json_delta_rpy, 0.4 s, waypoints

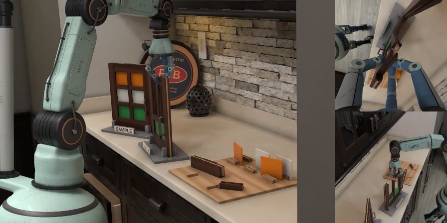R 471 7 289, -1 0 -100, 82 -57 -1, 11, tips 0 -24 146, 6 6 143, -6 6 143. Base. Camera -1045 -1320 615, 74 64 -22, 65 -76 -5

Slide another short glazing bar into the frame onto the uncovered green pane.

{"arm": {"rotation": {"roll": 0.0, "pitch": 0.0, "yaw": -0.3}, "grip": 0.00, "thumb": {"thumb_x": 0.0, "thumb_y": 17.9, "thumb_z": -8.0}, "index": {"index_x": -11.0, "index_y": -11.0, "index_z": -8.0}, "middle": {"middle_x": 11.0, "middle_y": -12.0, "middle_z": -7.9}}, "base": {"forward": -0.1, "left": 0.1, "turn_left": 0.0}}
